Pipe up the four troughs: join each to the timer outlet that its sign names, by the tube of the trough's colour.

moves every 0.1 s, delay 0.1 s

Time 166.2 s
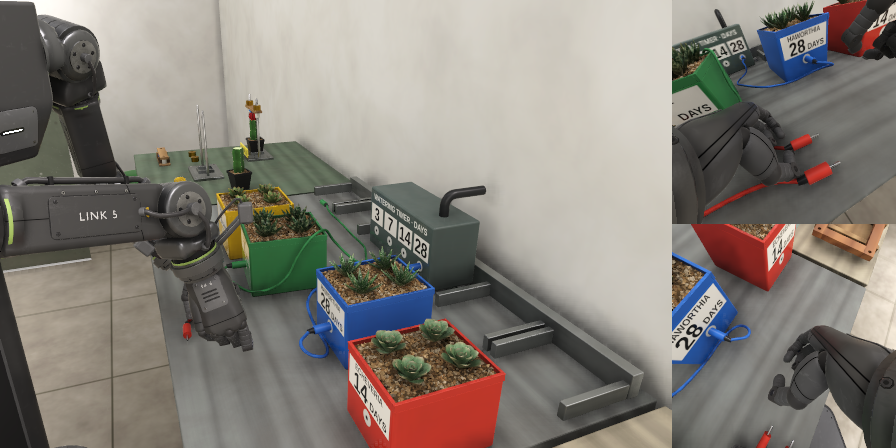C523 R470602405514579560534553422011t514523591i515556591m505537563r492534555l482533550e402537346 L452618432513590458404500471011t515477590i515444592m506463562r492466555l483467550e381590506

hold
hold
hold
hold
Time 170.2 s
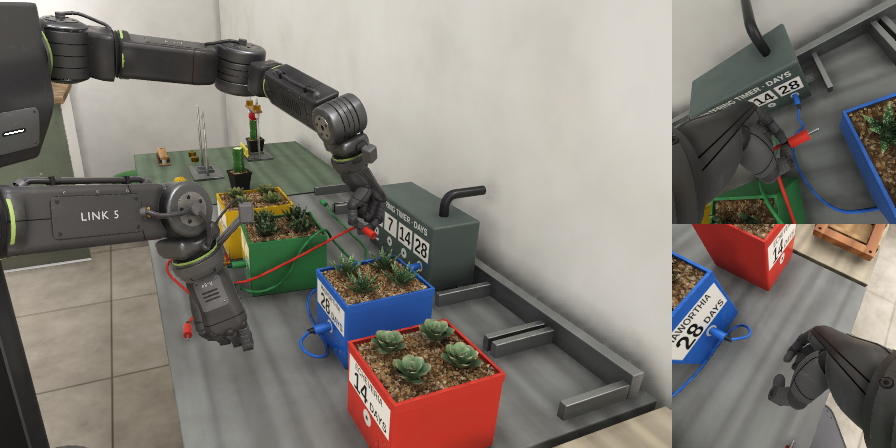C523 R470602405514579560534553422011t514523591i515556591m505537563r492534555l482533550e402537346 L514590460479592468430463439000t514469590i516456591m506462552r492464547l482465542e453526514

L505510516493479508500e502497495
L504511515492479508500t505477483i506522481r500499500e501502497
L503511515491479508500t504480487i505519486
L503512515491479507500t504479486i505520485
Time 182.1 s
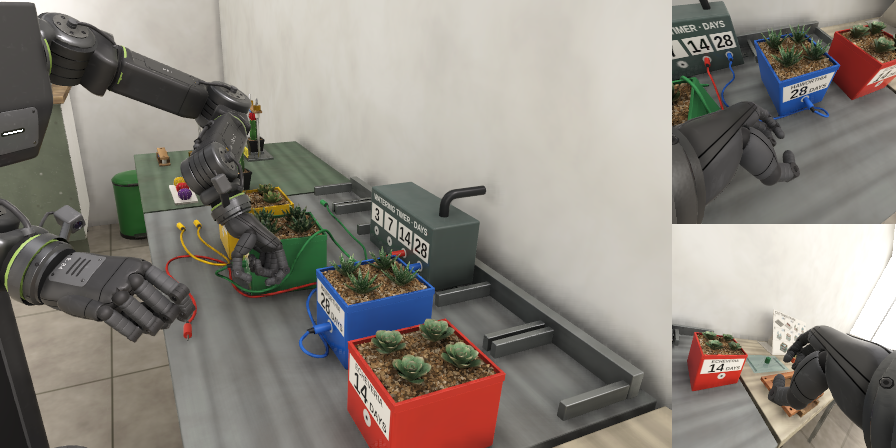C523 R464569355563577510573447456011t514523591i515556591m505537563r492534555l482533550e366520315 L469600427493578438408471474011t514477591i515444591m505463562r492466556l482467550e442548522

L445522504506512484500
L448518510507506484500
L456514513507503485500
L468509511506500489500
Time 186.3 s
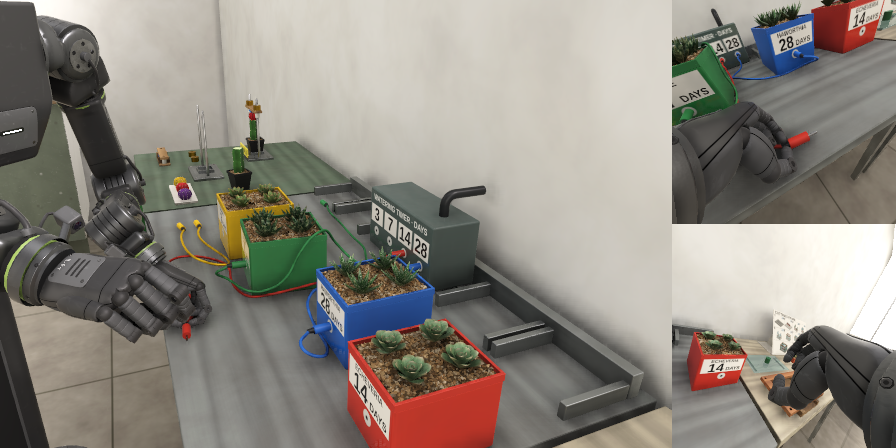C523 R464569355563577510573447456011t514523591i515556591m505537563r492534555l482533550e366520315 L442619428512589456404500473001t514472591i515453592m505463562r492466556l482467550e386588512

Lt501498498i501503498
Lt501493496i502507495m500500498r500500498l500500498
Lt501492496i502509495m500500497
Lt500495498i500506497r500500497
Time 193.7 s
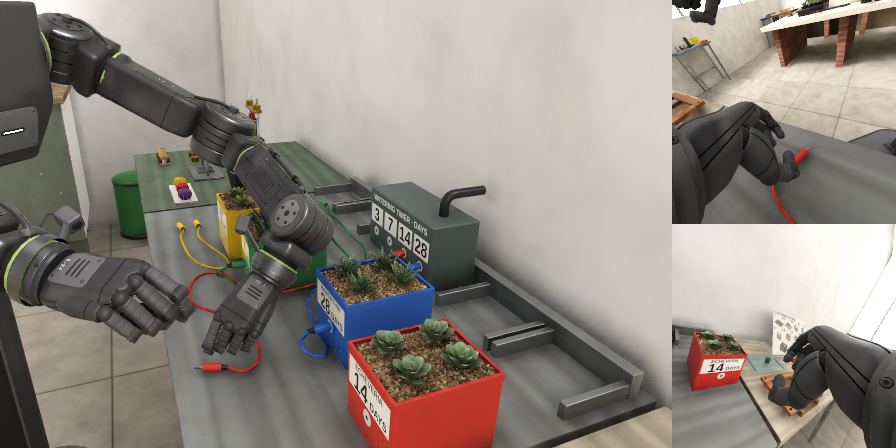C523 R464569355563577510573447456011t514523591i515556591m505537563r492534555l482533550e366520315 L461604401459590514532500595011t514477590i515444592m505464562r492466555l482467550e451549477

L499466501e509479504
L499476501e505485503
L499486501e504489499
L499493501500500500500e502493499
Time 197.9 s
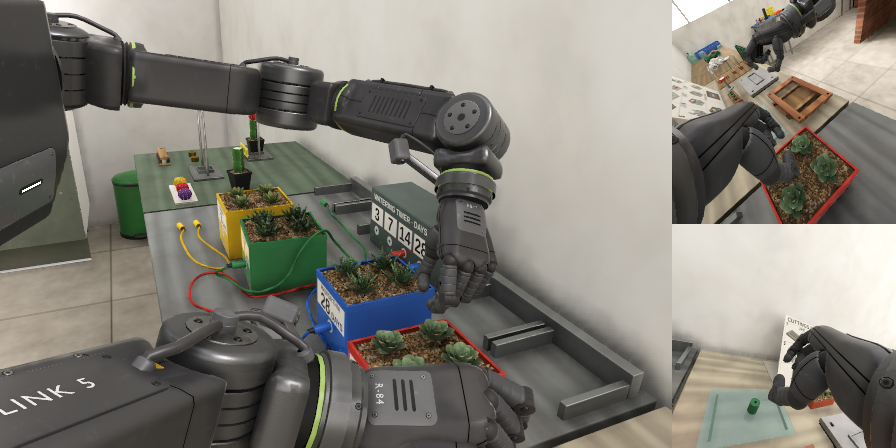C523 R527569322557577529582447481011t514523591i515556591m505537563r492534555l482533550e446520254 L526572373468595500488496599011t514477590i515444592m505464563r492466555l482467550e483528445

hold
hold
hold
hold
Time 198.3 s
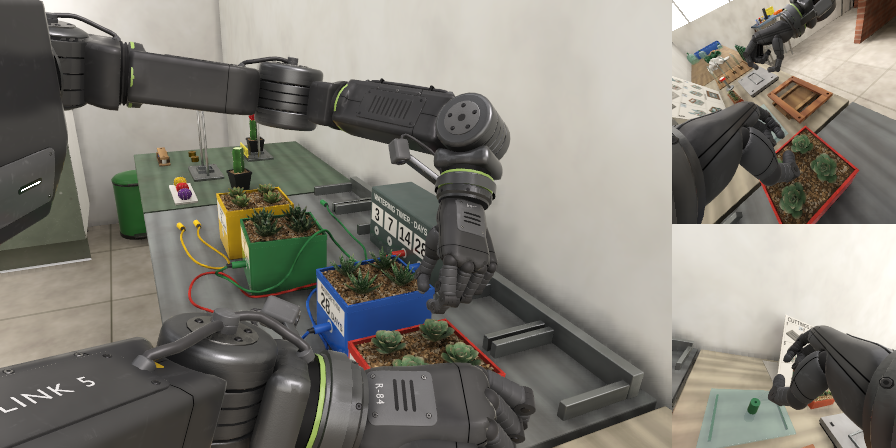C523 R528569321556577529583447480011t514523591i515556591m505537563r492534555l482533550e446520254 L526573373467595500488496599011t514477590i515444592m505464563r492466555l482467550e483528444

R497499502500499500500 L499499502t500501500i500499500
R494502508500495501500 L507502505501497497500t499506501i499494500
R490505514501490503500 L516505508502494495500t498511501i498488500
R484509523501485505500 L527508512504491492500t498515504i498484504
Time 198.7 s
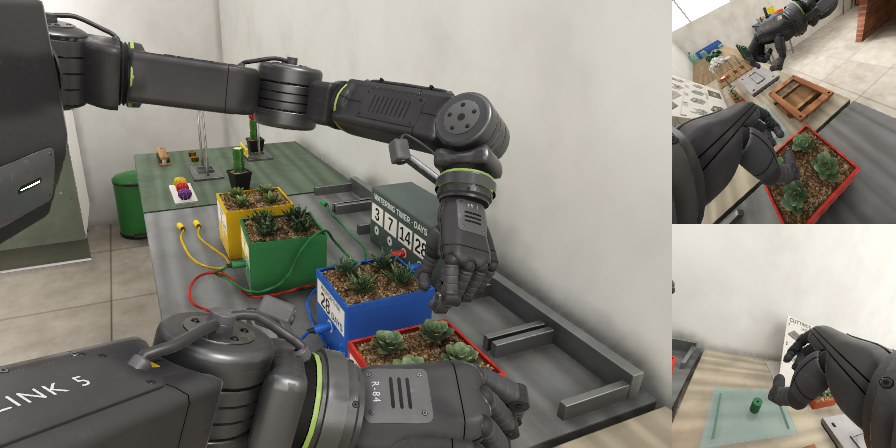C523 R527569323555578531583448483011t514523591i515556591m505537563r492534555l482533550e446520254 L527573374469595500486495599016t514480591i514441592m505464563r492466555l482467550e483528444

R479511528501481506500 L534510516505489490500t499517509i499485510
R477513533501478506500 L538513518506487488500t500512509
R476513534501477507500e505497503 L538516518506487488500i500494506
R476513534500476507500e509497507 L532520515506489490500t500503502
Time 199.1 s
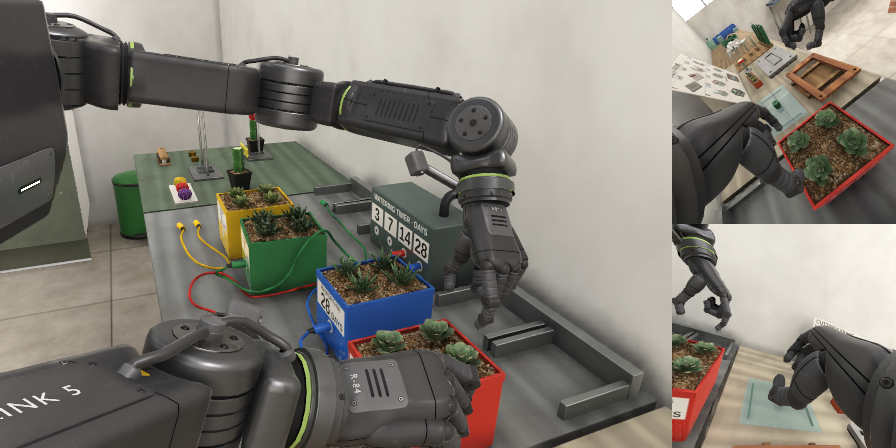C523 R520574333541581542589454502011t514523591i515556591m505537563r492534555l482533550e446521253 L540577379480598502472492596042t513498600i512423601m505464563r492466555l482467550e483528443

R476513534500476507500e511495508 L523523511505492492500
R477513534499477507500 L513521507503495495500
R477513534499477507500 L505517503
R477513534498477507500 L500510501
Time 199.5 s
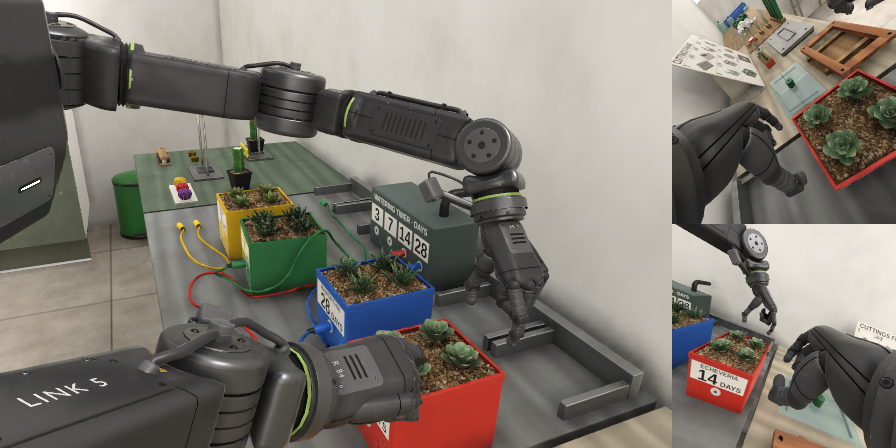C523 R511579345521584551588461528011t514523591i515556591m505537563r492534555l482533550e449519256 L548585383487599506463490592045t513500601i512421602m505464563r492466555l482467550e484530441

R476513535498477507500 L499505500
R476512535497477506500
R477512535497477506500
R477513535496477506500
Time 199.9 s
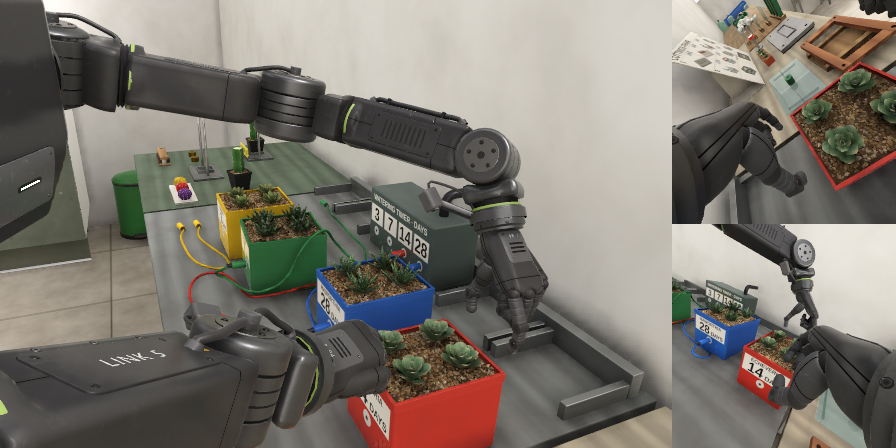C523 R502584357500586551579469552011t514523591i515556591m505537563r492534555l482533550e456518262 L548587383488599506462490592045t513500601i512421602m505464563r492466555l482467550e483531440

R477513536496477506500 L498499501
R476513536495477505500
R476513536495477505500
R476513536495477505500
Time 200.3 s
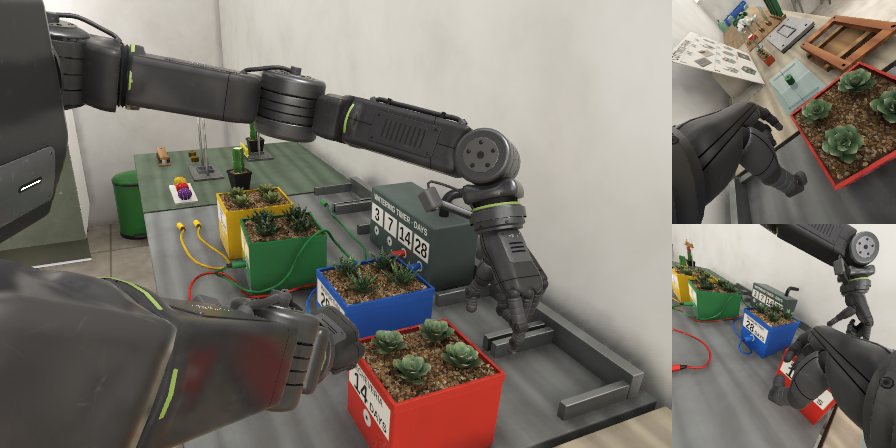C523 R493589369480588544563477574011t514523591i515556591m505537563r492534555l482533550e465515273 L548587383488599506462490592045t513500601i512421602m505464563r492466555l482467550e483531440

R476513536495477505500
R476513536494477504500
R476513537494477503500
R475513537494477503500e515503553
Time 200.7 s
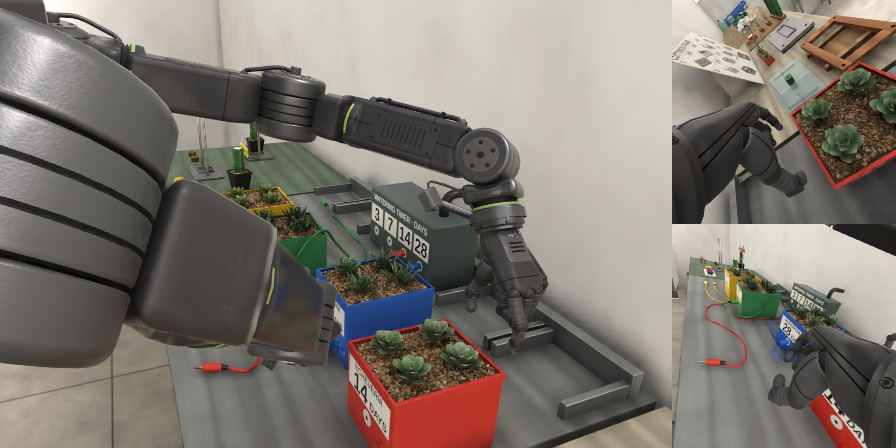C523 R485594381465589530541486590011t514523591i515556591m505537563r492534555l482533550e473513289 L548587383488599506462490592045t513500601i512421602m505464563r492466555l482467550e483531440

R475513537494478502500
R474514536493478502500
R475515535493478501500
R476518532494480501500e501518548 Le501500497
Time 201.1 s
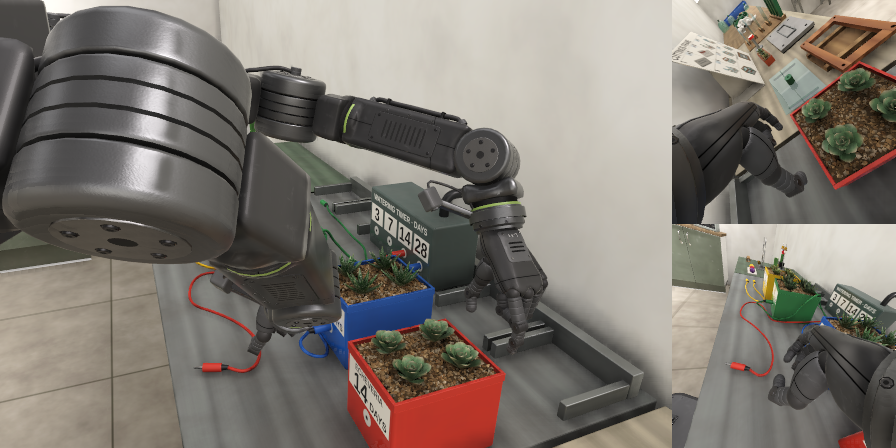C523 R476599394456589512515495599011t514523591i515556591m505537563r492534555l482533550e478514309 L548587383488599506462490592045t513500601i512421602m505464563r492466555l482467550e483531440

R479520526496484500500e499526536
R485520516497490500500e498528521
R490517507e498523509
R495511501
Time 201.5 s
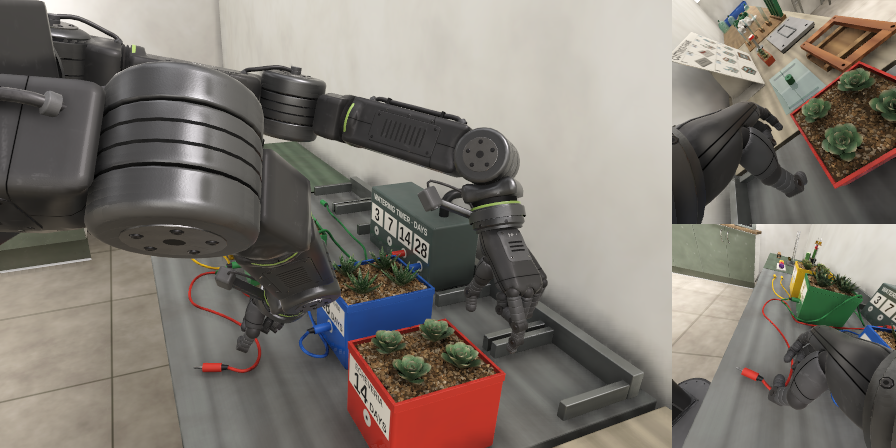C523 R469606402455589498496500600011t514523591i515556591m505537563r492534555l482533550e477520323 L548587384488599506462490592045t513500601i512421602m505464563r492466555l482467550e483531440

hold
hold
Re500507497
hold
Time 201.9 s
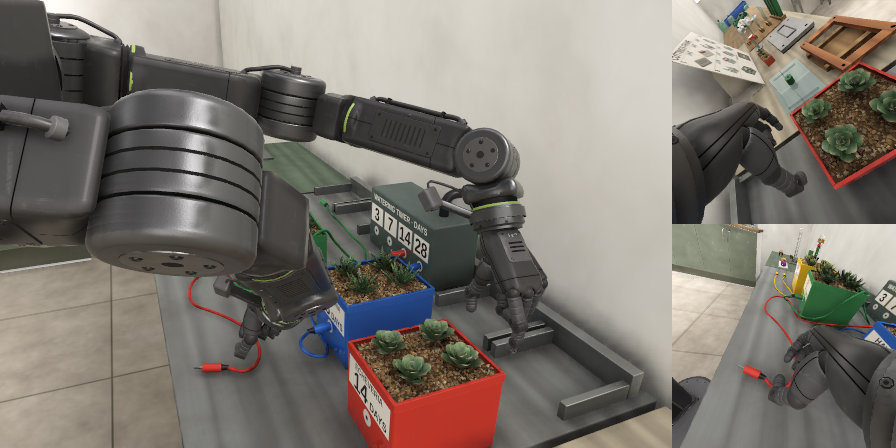C523 R468608402455589498496500600011t514523591i515556591m505537563r492534555l482533550e477524324 L548587383488599506462490592045t513500601i512421602m505464563r492466555l482467550e483531440

R499500499
hold
hold
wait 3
L498499498
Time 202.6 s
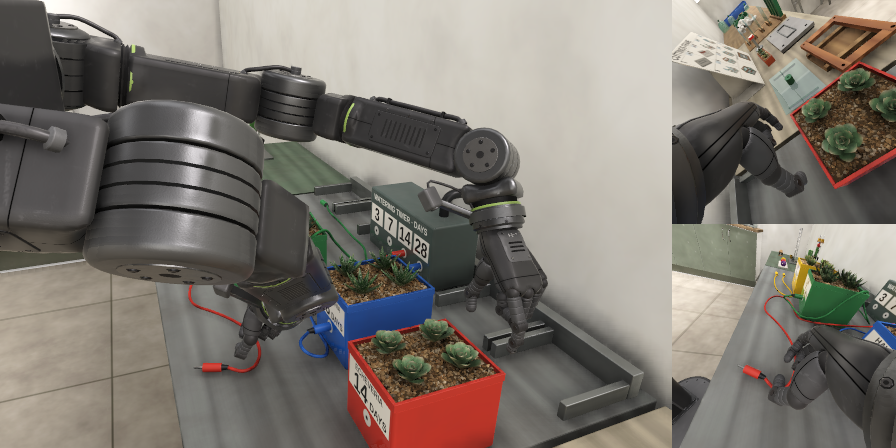C523 R468608402455589498496500600011t514523591i515556591m505537563r492534555l482533550e477525323 L548587384488599506462490592045t513500601i512421602m505464563r492466555l482467550e483531440

hold
hold
hold
R494506499
R489513499e498516497
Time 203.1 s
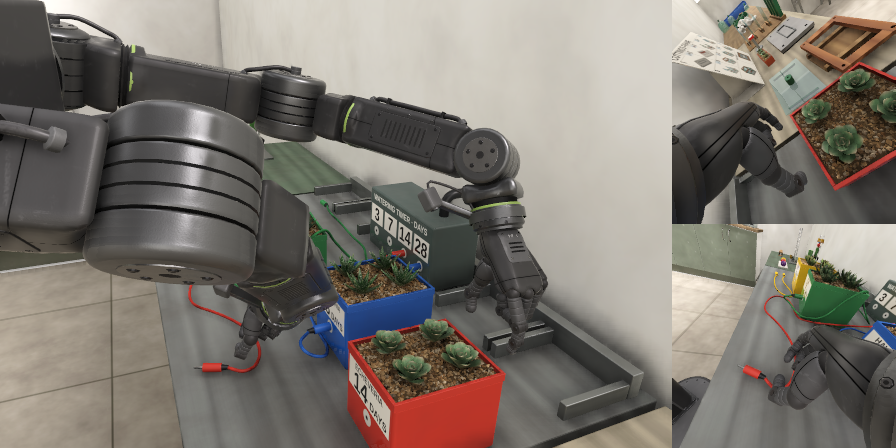C523 R468608402455589498496500600011t514523591i515556591m505537563r492534555l482533550e477525323 L548587383488599506462490592045t513500601i512421602m505464563r492466555l482467550e483531440

R485519499e496523494
R487521499501501500500e495526493
R489520498e495524495
R492517499e496518499
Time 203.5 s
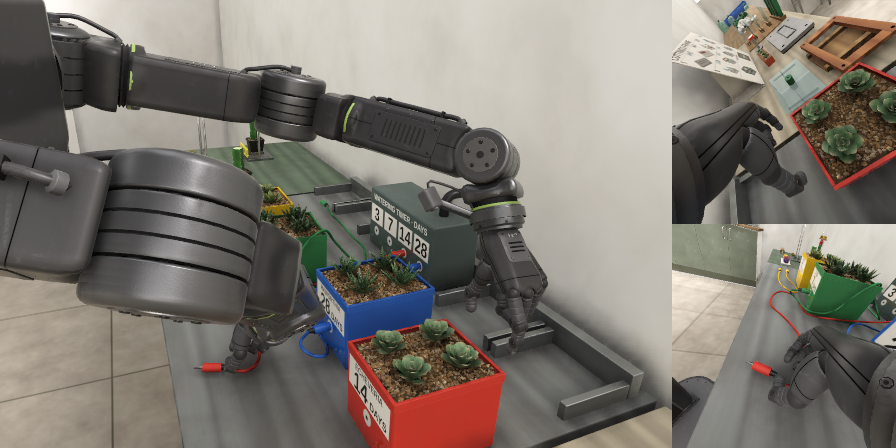C523 R464615402455589499497500600011t514523591i515556591m505537563r492534555l482533550e476531321 L548587383488599506462490592045t513500601i512421602m505464563r492466555l482467550e483531440

R495511499e497513499 L499499499
R497507499e497511498
Re498508497
hold
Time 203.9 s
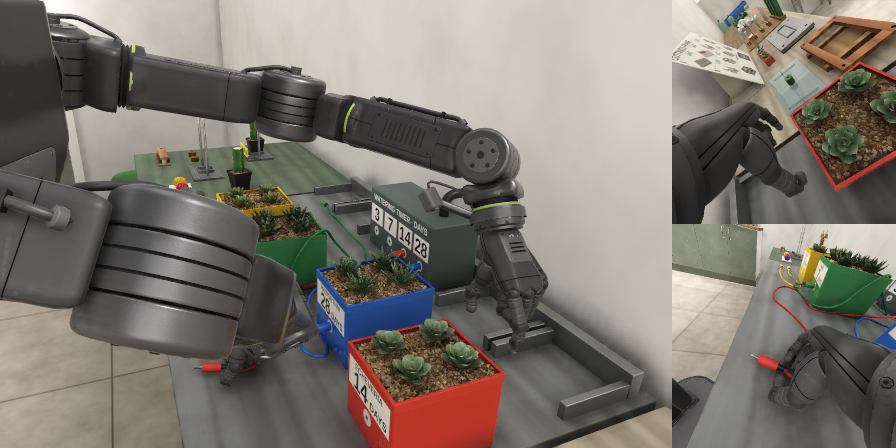C523 R463619402454589499497500600011t514523591i515556591m505537563r492534555l482533550e475536321 L548587383488599506462490592045t513500601i512421602m505464563r492466555l482467550e484531440

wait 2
Rt500503500i500498500
Rt500505500i500496500
Ri500496501e499504498
Ri500496501
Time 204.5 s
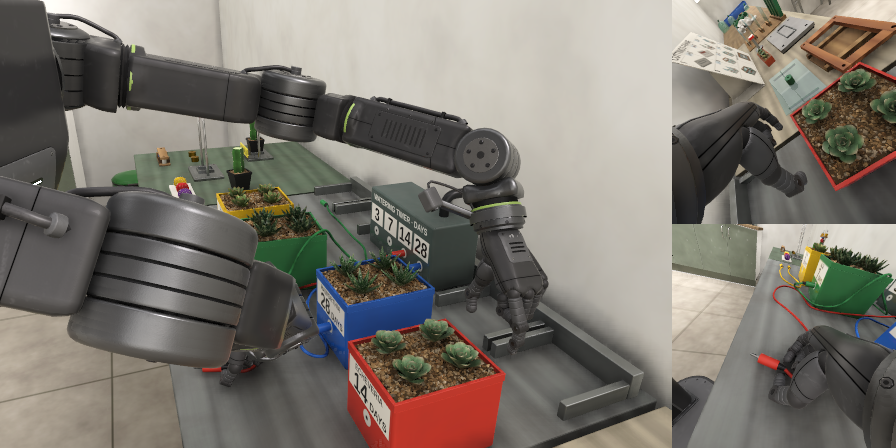C523 R463619402455589499497500600008t514525591i515555591m505537563r492534555l482533550e475537320 L548587383488599506462490592045t513500601i512421602m505464563r492466555l482467550e484531440

Ri500495500
Rt500501500i501494500
Rt500501500i501494500
R499499500t500503500i501495500
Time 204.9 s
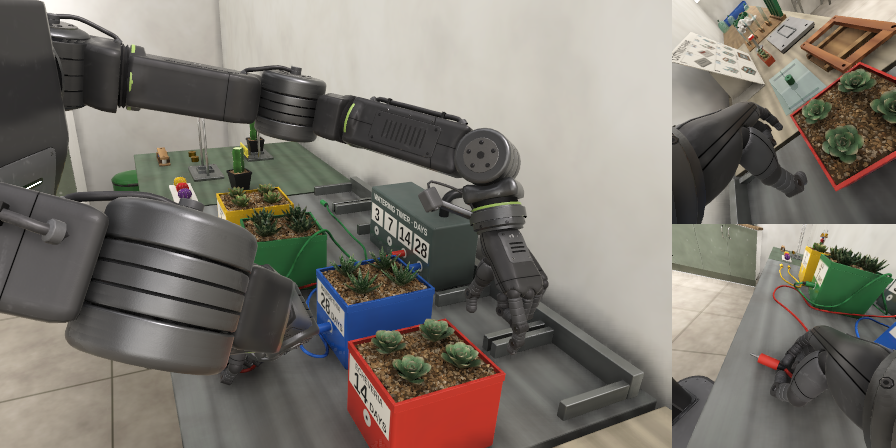C523 R463619402455589499497500600003t515528591i515549592m505537563r492534555l482533550e475538320 L548587383488599506462490592045t513500601i512421602m505464563r492466555l482467550e484531440

Rt500503500i501495499
Rt500502500i500500499
Rt501504498i501495497m500500499
Rt501508496i501491495m500500497r500500498l500500498
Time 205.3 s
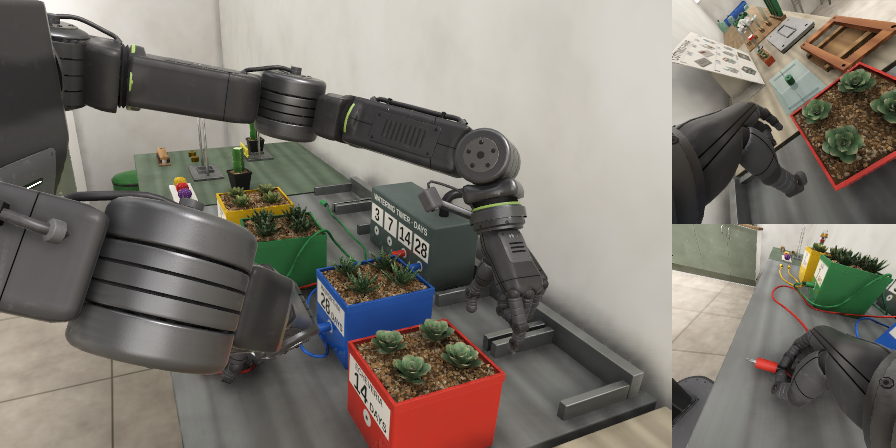C523 R463619402454589499497500600000t514529591i516546593m505537563r492534555l482533550e475538320 L548587383488599506462490592045t513500601i512421602m505464563r492466555l482467550e484531440

Rt501511494i502488493l501500498
Rm500500497r500500497
Rm500500497l501501498
Rr499500498l500500498
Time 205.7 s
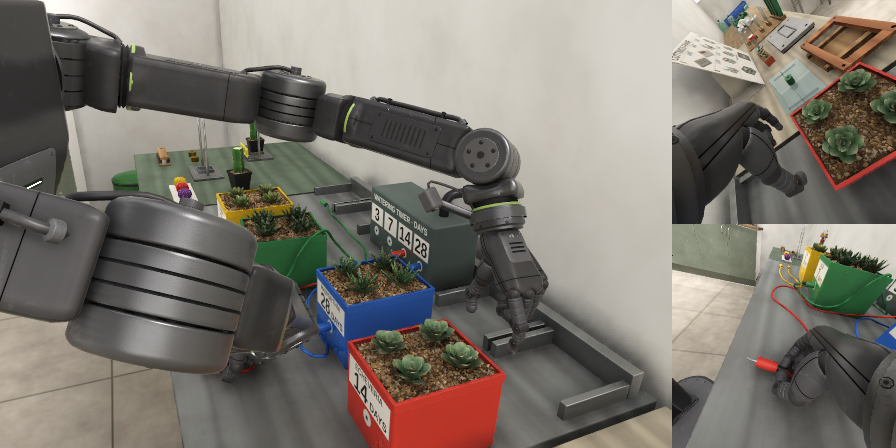C523 R463619402455589499497500600000t514530590i516544592m505537560r492534553l483533548e475538320 L548587383488599506462490592045t513500601i512421602m505464563r492466555l482467550e484531440

Rm500500497r499500498l500500498
Rt502509496i502491495r500500498l500500498
Rt501506497i501494496m500500498r500500498
Rt501505498i501494497m500500498r500500498l500501498
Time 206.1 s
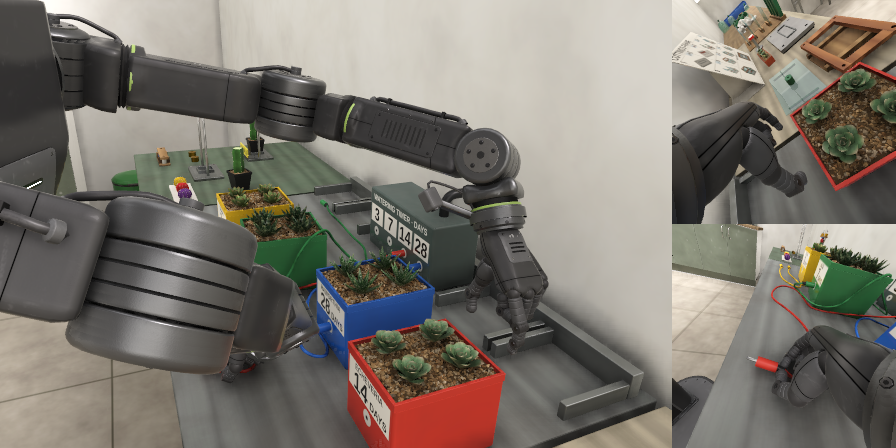C523 R463619402455589499497500600000t514530591i516545592m505537556r492534551l482533545e475538320 L548587383488599506462490592045t513500601i512421602m505464563r492466555l482467550e484531440

R499498499t501506497i501493496m500500498r500501498
R499489498499502500500t502511494i503489493e502494495
R500480497498504499500t502514492i503486491l500501499e504486491
R501474494497510499500m500501499r500501499e507471490
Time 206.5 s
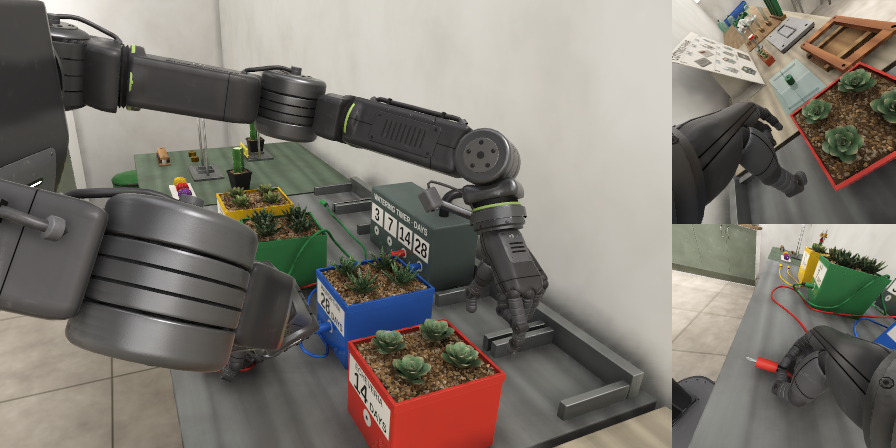C523 R463617402455589499498500600000t514530591i516544592m506537554r492535548l482534544e475537320 L548587383488599506462490592045t513500601i512421602m505464563r492466555l482467550e484531440

R503475490496517498500t503517490i504484488
R504479488494521498500t503520488i504482486 L498499499
R504483487493523498500t504522485i505480483
R505485487493523499500t505524482i506478480r500501499
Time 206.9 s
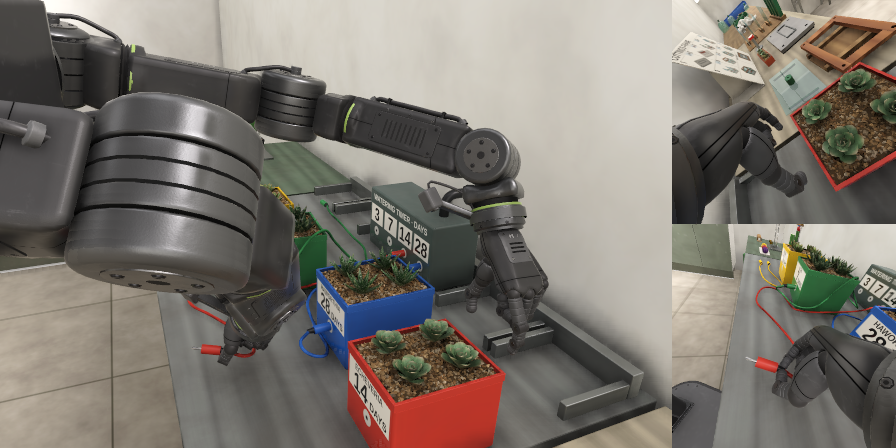C523 R464609399457590503518506598000t514530591i516544592m506538553r492536548l482535543e478523318 L548587383488599506462490592045t513500601i512421602m505464563r492466555l482467550e483531440

R505485487493523499500t505526480i506477478
R505486487493522499500t505527478i506476476
R505486487493522499500e490458522
R506486486493523500500t506527478e490466516
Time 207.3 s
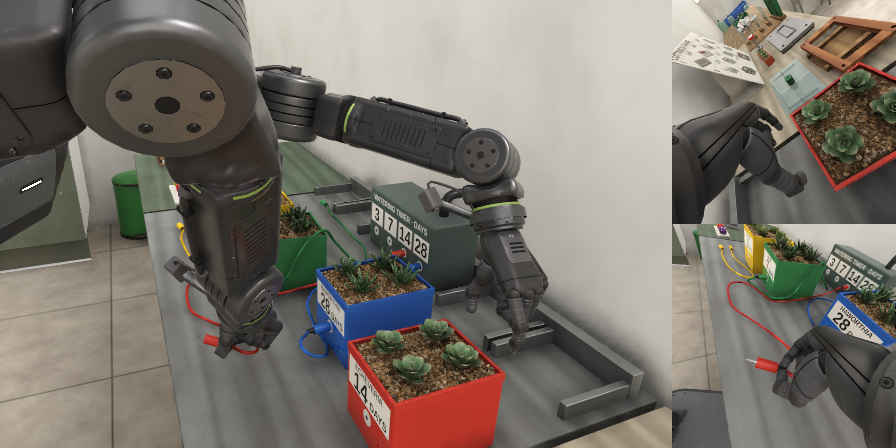C523 R466604395460591507544513589000t514531590i516544591m506538553r492537547l482535543e476504326 L548587383488599506462490592045t513500601i512421602m505464563r492466555l482467550e484531440

R506486486492523501500e490470512
R506487486492523502500
R505488487493522502500
R506490487493523502500e491480508
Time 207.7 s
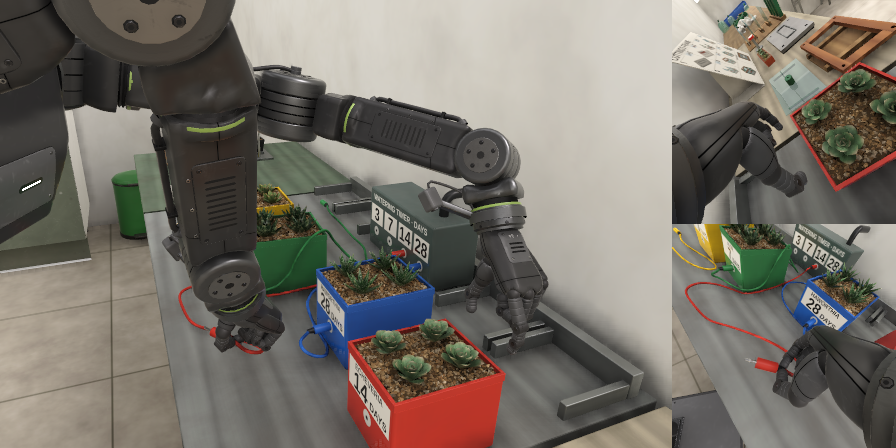C523 R469600390461591510567521571000t514531591i516544591m506538553r492537547l482535543e472492331 L548587383488599506462490592045t513500601i512421602m505464563r492466555l482467550e484531440

R506492487493523503500e492484506
R507495487494523503500e494489504
R507497486494522504500e495491504
R507498486494522504500e496493503
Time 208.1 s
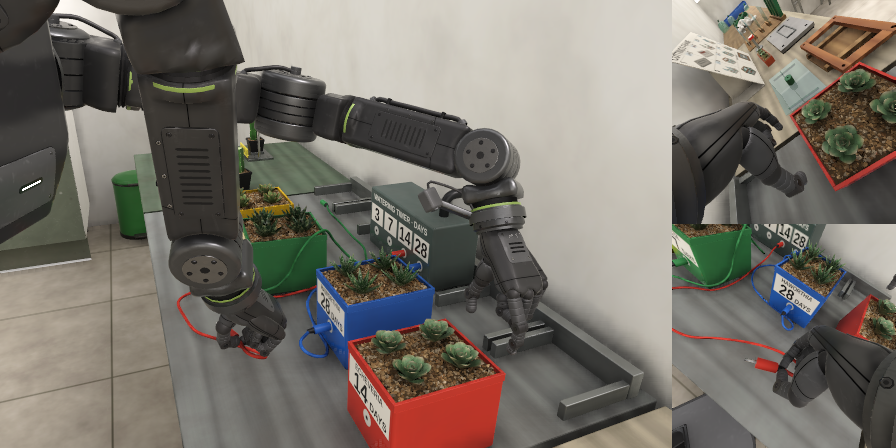C523 R472597386461591514583528548000t514531591i516544591m506538553r492537547l482535543e469485334 L548587383488599506462490592045t513500601i512421602m505464563r492466555l482467550e484531440

R507498486494523505500e497495501
R507499487495523505500e498496500
R507499487495523505500e499497498
R507499486496523506500e500498497
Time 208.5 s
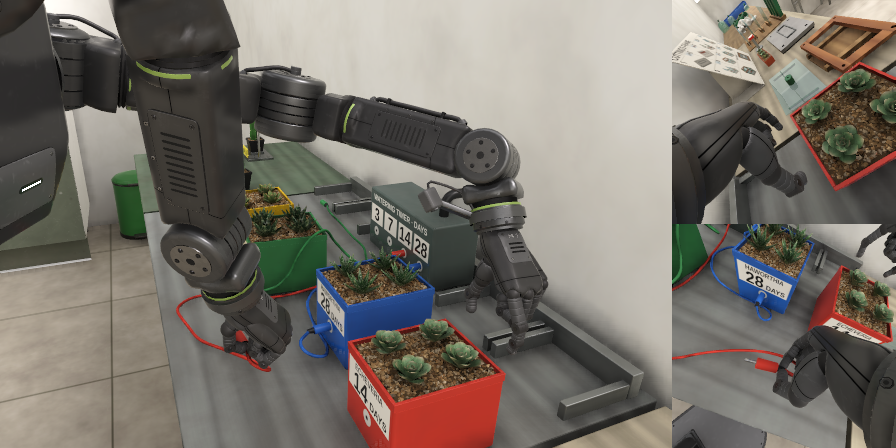C523 R475597381460590519591536522000t514531591i516544591m506538553r492537547l482535543e468483334 L548587383488599506462490592045t513500601i512421602m505464563r492466555l482467550e484531440

R507499486496523506500e501499494
R507499485497523506500e503501489
R507499486497523506500e505504483
R507499485498523507500e508508476
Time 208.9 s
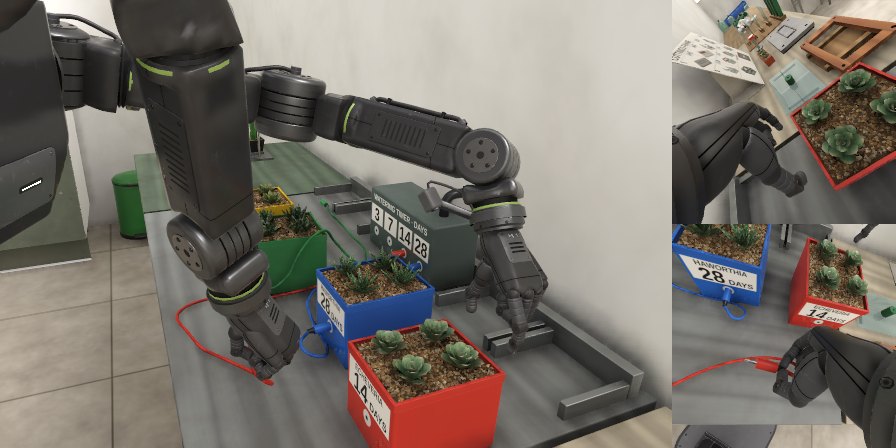C523 R478597377460588526590543494000t514531591i516544591m506538553r492537547l482535543e469483331 L548587383488599506462490592045t513500601i512421602m505464563r492466555l482467550e484531440

R506499485498522507500e510513469
R506500485499522507500e511518464
R506501486499522507500e511524460
R507502487500523507500e509526460
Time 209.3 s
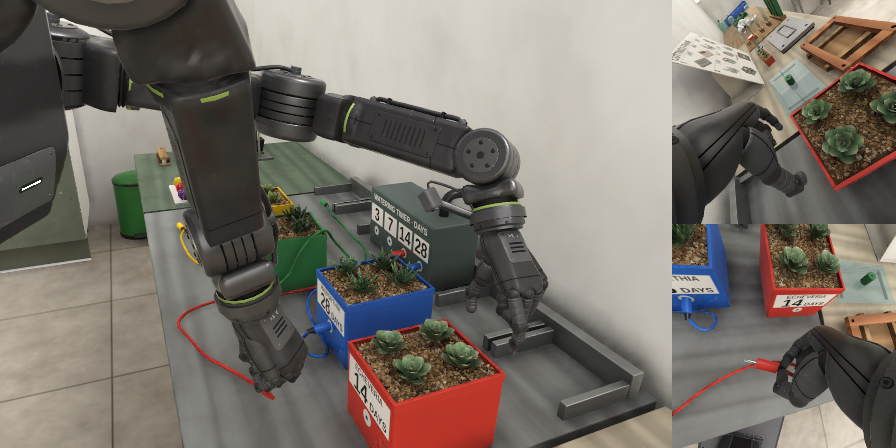C523 R481596373461585535581550470000t514531591i516544591m506538553r492537547l482535543e472486321 L548587383488599506462490592045t513500601i512421602m505464563r492466555l482467550e484531440

R507504487501523507500e508532461
R507507488501523507500e506534462
R507509489502523507500e504537464
R507510490502523507500e501538465
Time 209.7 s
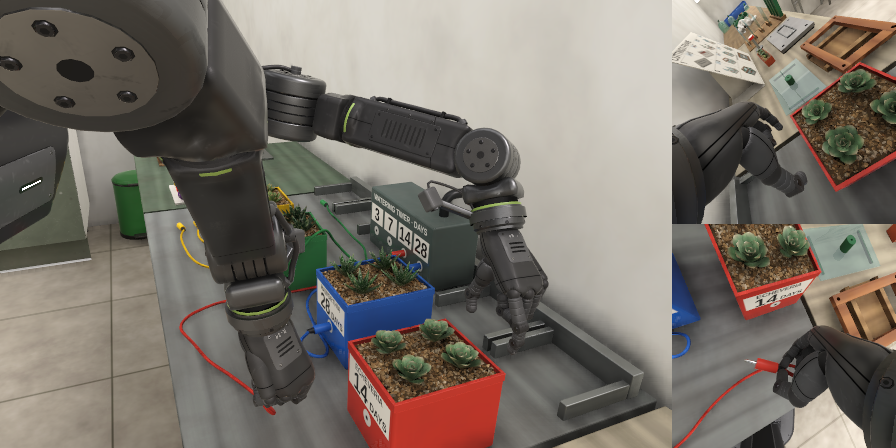C523 R484598369465582546565557449000t514531591i516544591m506538553r492537547l482535543e475496308 L548587383488599506462490592045t513500601i512421602m505464563r492466555l482467550e483531440

R507510490503523507500e499540468
R507510490504523506500e497536472
R507510490504523506500e496528477
R507511490505523505500e496521484
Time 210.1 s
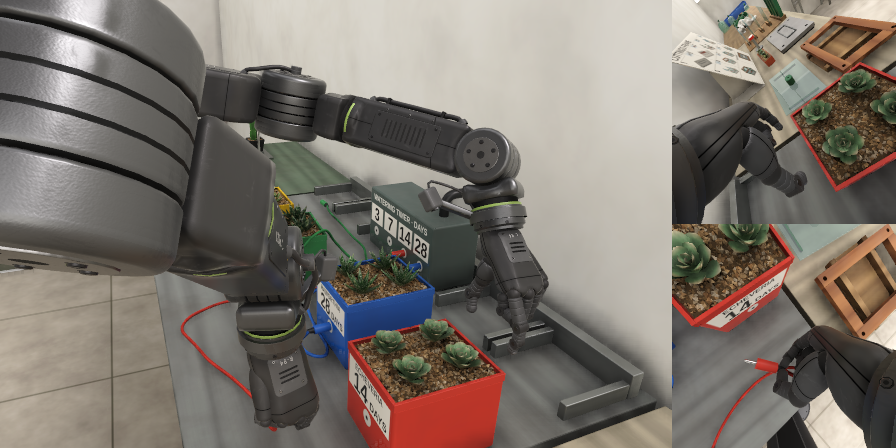C523 R487602366473577558543563436000t514531591i516544591m506538553r492537547l482535543e475509296 L548587383488599506462490592045t513500601i512421602m505464563r492466555l482467550e483531440

R507510491505522505500
R507511491505522504500
R507512492505521504500e494521485
R506515494504517503500e494525487
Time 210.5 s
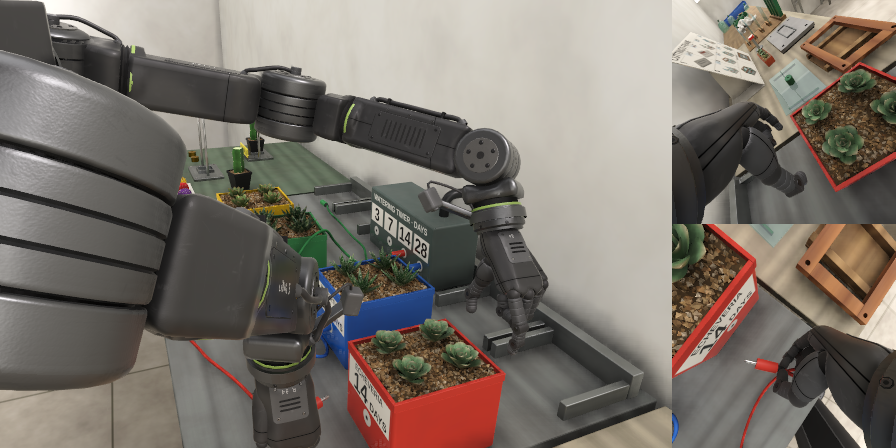C523 R490605363486572568521569431000t513531591i516544591m506538553r492537547l482535543e474516290 L548587383488599506462490592045t513500601i512421602m505464563r492466555l482467550e484531440

R506516497503511502500
R504512499502506500500
R501506500
hold
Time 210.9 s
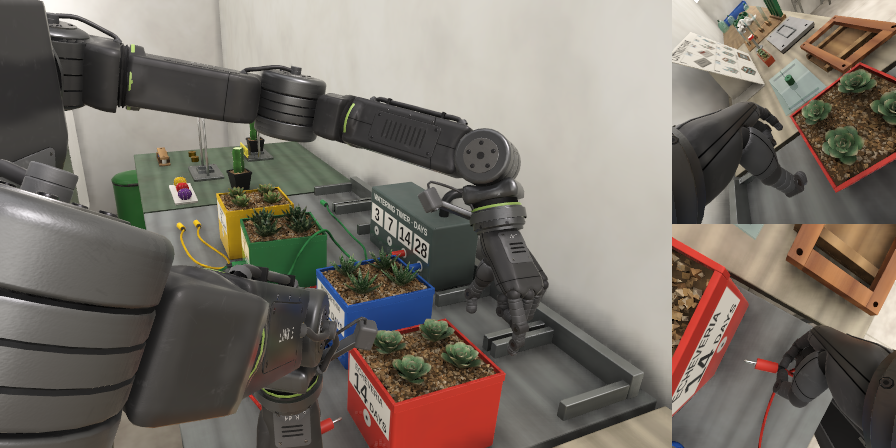C523 R493610362493569572510572432000t513531591i516544591m506538553r492537547l482535543e472523287 L548587383488599506462490592045t513500601i512421602m505464563r492466555l482467550e483531440

R499500500
R499500500
hold
hold
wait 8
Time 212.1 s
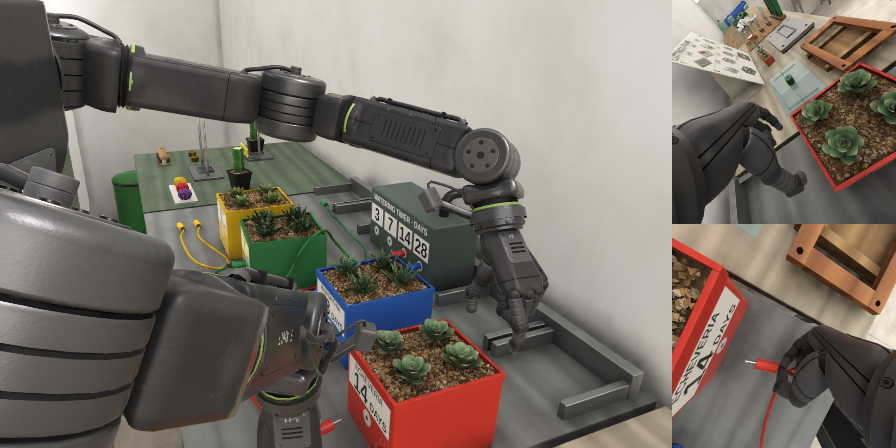C523 R493611362494569572510572432000t513531591i516544591m506538553r492537547l482535543e472523287 L548587383488599506462490592045t513500601i512421602m505464563r492466555l482467550e483531440

hold
hold
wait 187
R501499501500501502500 L496505500
R503499502501503503500 L495513500
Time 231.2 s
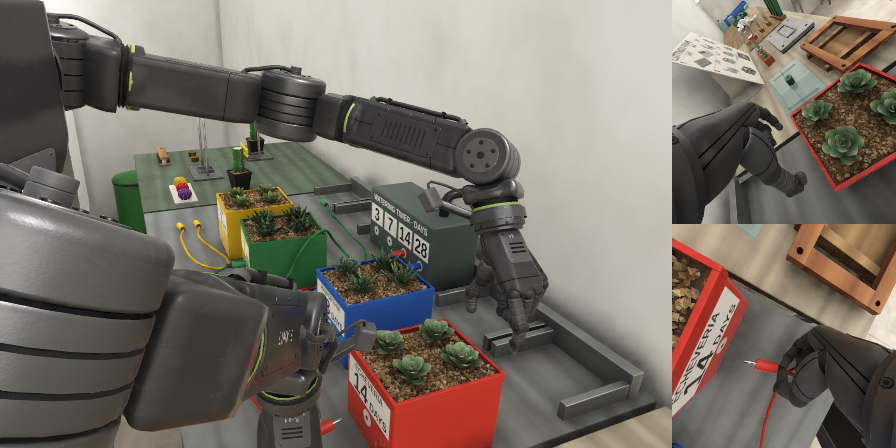C523 R493611362494569572510572432000t513531591i516544591m506538553r492537547l482535543e472523287 L548587383488599506462490592045t513500601i512421602m505464563r492466555l482467550e483531440

R505499503502506505500 L495521500
R506500503503508506500 L496524500
R507500504504508507500 L495523499
R507499504504508506500 L494518498
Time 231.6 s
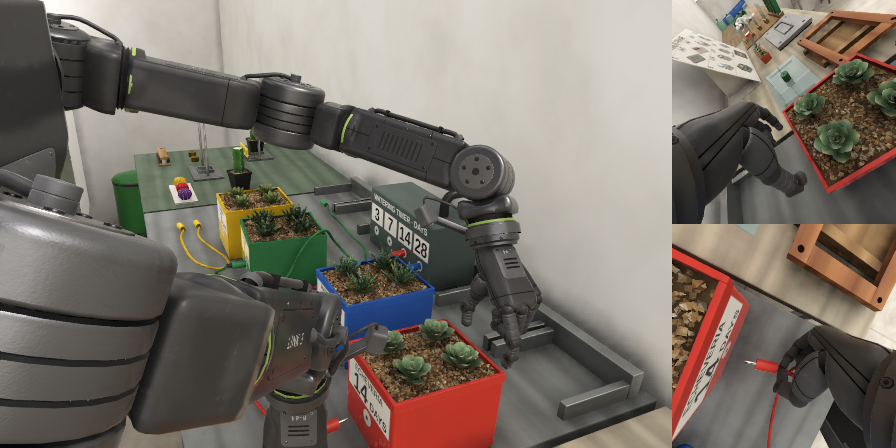C523 R495611363494567574502574433000t513531591i516544591m506538553r492537547l482535543e472525288 L547593383488599506462490592045t513500601i512421602m505464563r492466555l482467550e483534440

R505499503504506504500 L493511498
R503499502503504503500 L493504498
R503499501
R504499502
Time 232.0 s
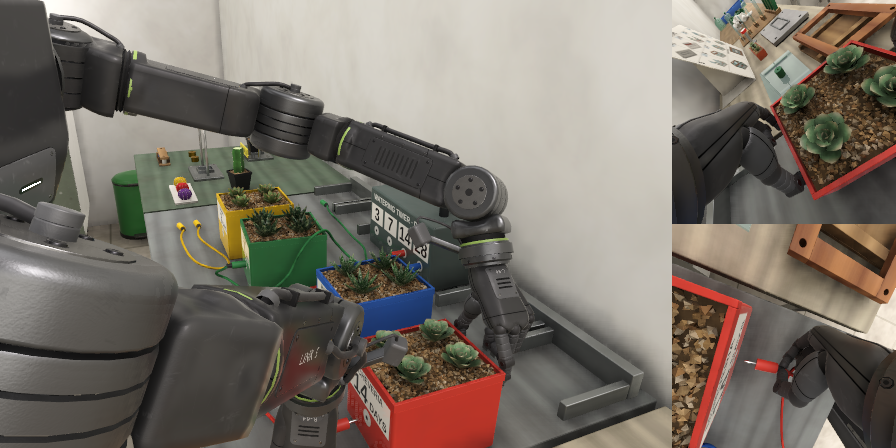C523 R497610364496564577492577436000t513531591i516544591m506538553r492537547l482535543e472527288 L546598382488599506462490592045t513500601i512421602m505464563r492466555l482467550e482537440

R505500502
R505500502
R504499502500501500500
R504499502
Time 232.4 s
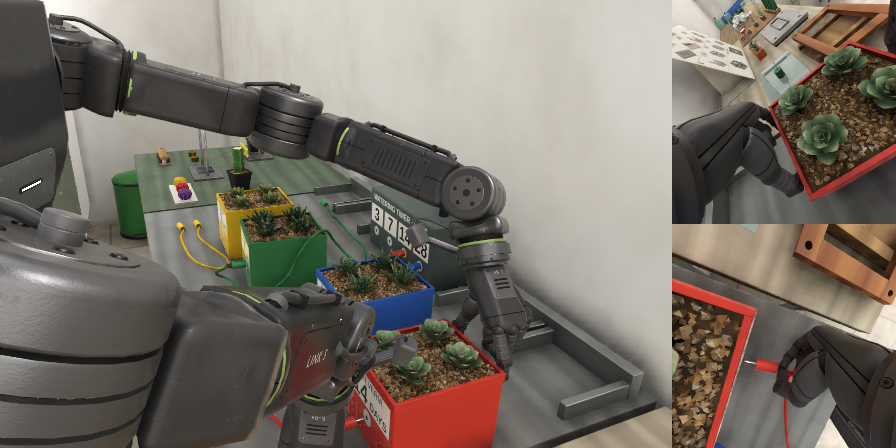C523 R499610365496563577491577437000t513531591i516544591m506538553r492537547l482535543e472528289 L545598382488599506462490592045t513500601i512421602m505464563r492466555l482467550e482537440

R504499502
R504499502
R504499502
R503499502500499498500
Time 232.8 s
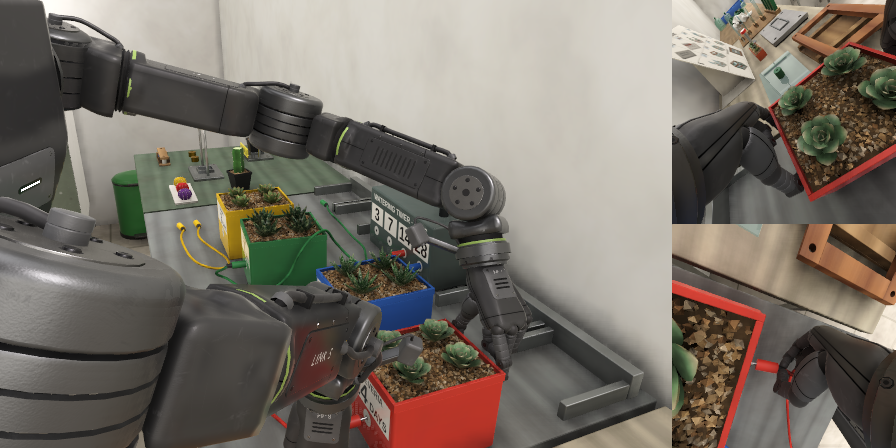C523 R500610366496563577491577437000t513531590i516544591m506538553r492537547l482535543e472528290 L545598382488599506462490592045t513500601i512421602m505464563r492466555l482467550e482537440

R503500501502496495500
R502500501503493491500
R502500501504491488500 Li501500499
R501499501505490487500
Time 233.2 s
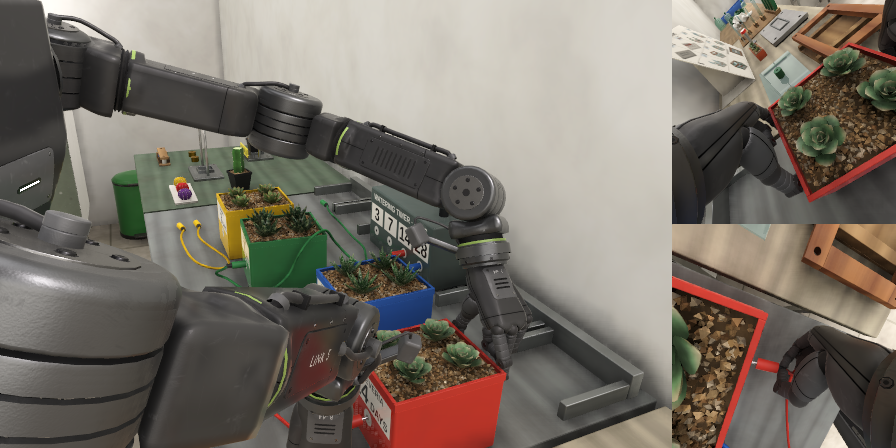C523 R501611366496562578497578438000t513531590i516544591m506538553r492537547l482535543e472528289 L545598382488599506462490592045t512500601i512421602m505464563r492466555l482467550e482537440

R500499500505491487500
R500499500505491488500
R499499501503495493500t506527478e499499497 Lt501500500
R499499501501498498500 Li501499500
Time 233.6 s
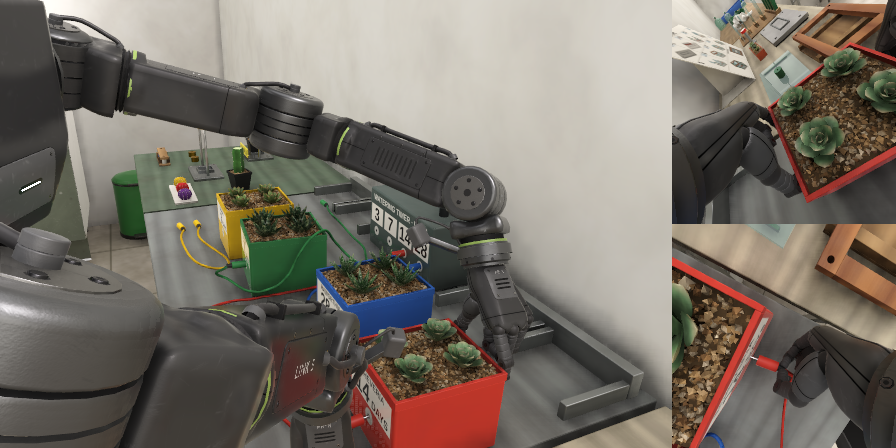C523 R501611366496558581515581443000t514531590i516544591m506538553r492537547l482535543e471528286 L545598382488599506462490592044t511500601i512422601m505464563r492466555l482467550e482537440

R499498502i507475476
Lt503501500
hold
R500499501
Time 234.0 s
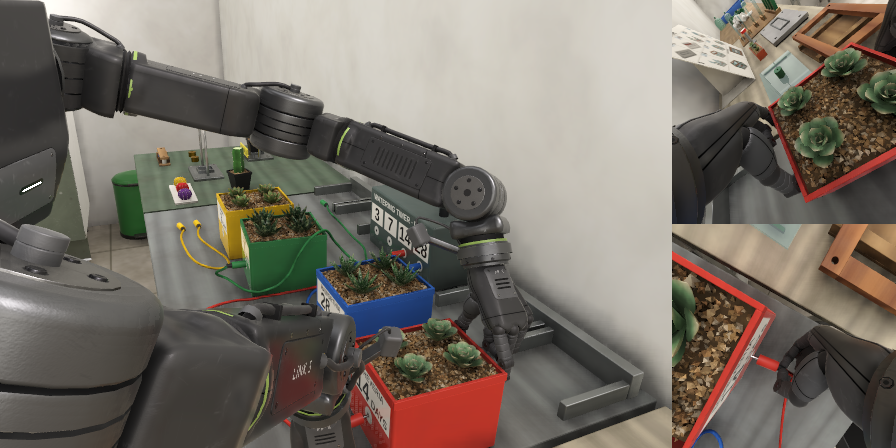C523 R501611366496557582517581444000t513532590i516545592m506538553r492537547l482535543e471528286 L545598382488599506462490592044t511499601i513421601m505464563r492466555l482467550e482537440

Lt504501500i501500501
hold
hold
R503498503499501501500 L496500499t505501500
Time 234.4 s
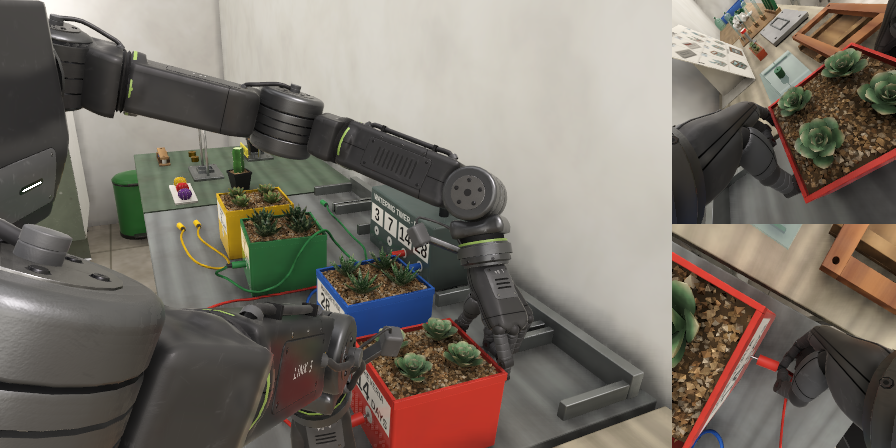C523 R501611366496557582517581444000t513532590i516545592m506538553r492537547l482535543e471528286 L545598382488599506462490592045t511500601i513421602m505464563r492466555l482467550e482537440

R506497505499502503500 L494500498
R508497506499503504500 L493501498
R510496507499503503500 L492501497500501500500t507500500i501500500
R509496506499503503500 L492502497e500498500
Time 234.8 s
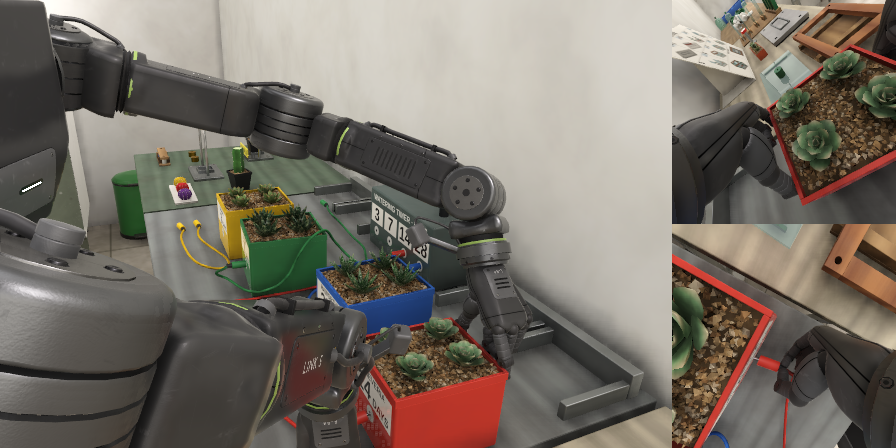C523 R503611368496558581513581443000t513532590i516545591m506538553r492537547l482535543e472528288 L545598382488599506462490592045t508500600i510421602m505464563r492466555l482467550e482537440

R510495506499503502500 L490502496t509500501i504501501
R509495506499502502500 L489502495t510500501
R510495506499502501500 L488503495t512500501i505502501
R511495506500501501500 Lt514500500i506503501
